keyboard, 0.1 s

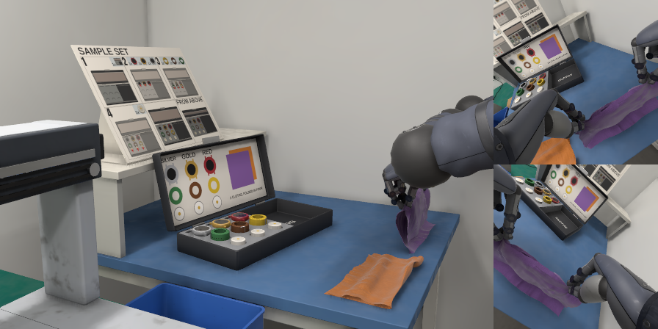R 444 320 1290, -2 100 -4, -91 0 42, 0, tips 14 39 125, 24 48 125, 7 50 126, -10 43 56, -22 42 51. L 356 321 1134, 13 97 19, 82 0 -57, 0, tips 16 -37 126, 26 -49 125, 8 -50 126, -10 -43 56, -22 -42 51. Base. Camera 432, 0 20 98, 100 0 0

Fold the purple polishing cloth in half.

R> a5 f4 w3 k1 L> a5 f4 w3 k1
